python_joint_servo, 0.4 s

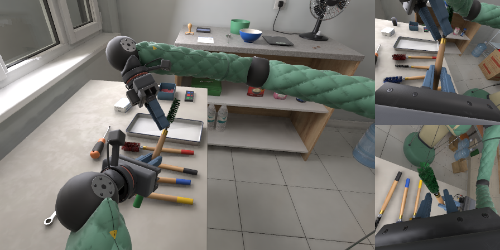R joints 85 31 -71 76 -50 110 18, 818 -110 256, -61 40 -69, -39 60 70, 30. L joints 69 33 -62 92 -58 63 -54, 821 -35 199, -17 -89 -42, -98 18 0, 16. Torso joints 506. Camera 680 309 577, 14 -79 -59, -98 -20 4
right.servo_j([1.489, 0.546, -1.242, 1.319, -0.874, 1.923, 0.312])
right.gripper.move(0.030)
left.servo_j([1.208, 0.572, -1.074, 1.598, -1.009, 1.094, -0.947])
left.gripper.move(0.016)
torso.move(0.506)

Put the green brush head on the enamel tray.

right.servo_j([1.321, 0.669, -1.205, 1.361, -0.392, 1.572, 0.887])
left.servo_j([1.209, 0.572, -1.074, 1.599, -1.008, 1.094, -0.946])
left.gripper.move(0.000)
